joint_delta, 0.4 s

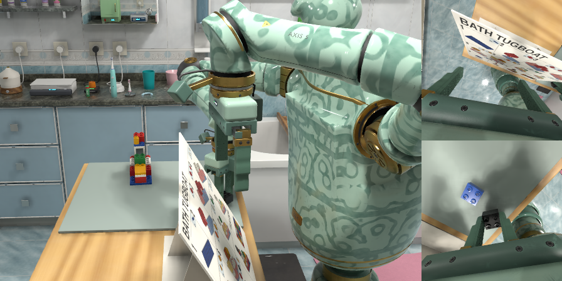R joints 98 38 -103 138 -130 97 -57, 306 -125 48, 0 1 -100, -78 -63 -1, 30. L joints 158 54 -127 108 164 -117 84, 405 295 314, -1 1 -100, 0 -100 -1, 110. Torso joints 315. Base. Camera 591 967 619, -21 -91 -35, -98 22 0

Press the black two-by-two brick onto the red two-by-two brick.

R576629531471591533399489 B500500500
